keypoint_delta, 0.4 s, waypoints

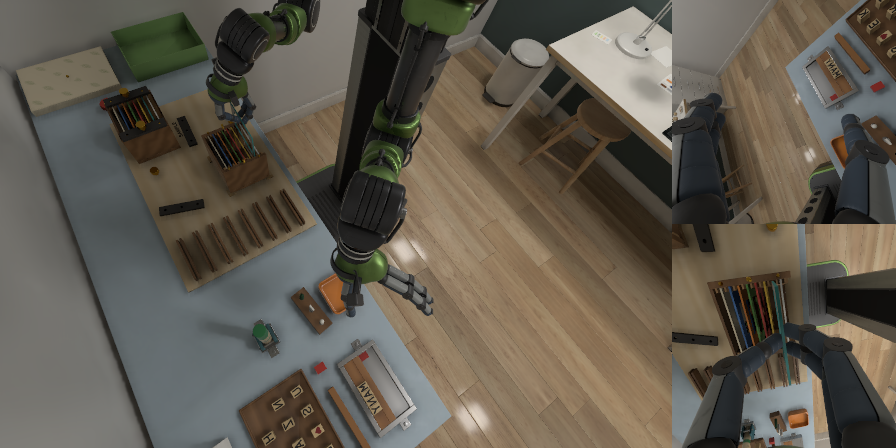R -189 696 614, 5 99 13, 86 -11 50, 0, tips 0 -8 145, 12 6 147, -12 7 146. L 148 598 111, 52 71 -46, -81 59 0, 126, tips 0 75 145, 12 -74 147, -12 -74 147. Base. Camera 917, 9 91 41, 100 -9 0

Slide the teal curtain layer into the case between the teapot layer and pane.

R490526514512500486512500486t500509496i500491496m500491496 L500500500500500499500500499 B500500500
